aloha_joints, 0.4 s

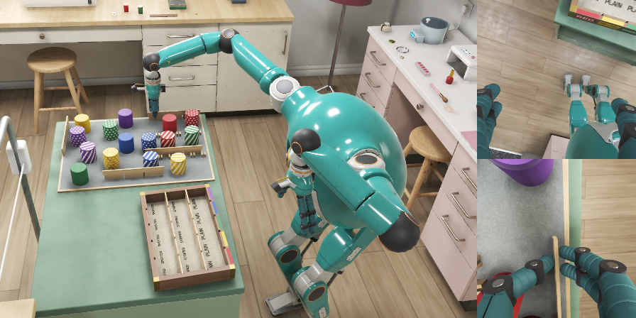R joints 97 106 -88 79 -75 75 -81, 446 -617 47, -1 -6 -100, -26 -96 6, 5, tips 0 -11 145, 12 10 147, -12 12 146. L joints 116 94 -47 130 -53 106 -18, 330 251 247, -1 -1 -100, 0 -100 1, 126, tips 0 75 145, 12 -74 147, -12 -74 147. Torso joints 381. Base. Camera 953 1077 1242, -37 -69 -63, -90 43 6
[2.017, 1.640, -0.825, 2.275, -0.929, 1.855, -0.309, 1.00, 0.000, 0.075, 0.145, 0.012, -0.074, 0.147, -0.012, -0.074, 0.147, 1.691, 1.848, -1.536, 1.381, -1.303, 1.308, -1.412, 0.04, 0.000, -0.011, 0.145, 0.012, 0.010, 0.147, -0.012, 0.012, 0.146, 0.381, 0.000, 0.000, 0.000]

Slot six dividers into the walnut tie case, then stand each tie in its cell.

[2.017, 1.640, -0.825, 2.275, -0.929, 1.855, -0.308, 1.00, 0.000, 0.075, 0.145, 0.012, -0.074, 0.147, -0.012, -0.074, 0.147, 1.691, 1.848, -1.536, 1.381, -1.302, 1.308, -1.412, 0.00, 0.000, -0.005, 0.143, 0.012, 0.004, 0.145, -0.012, 0.004, 0.145, 0.381, 0.000, 0.000, 0.000]
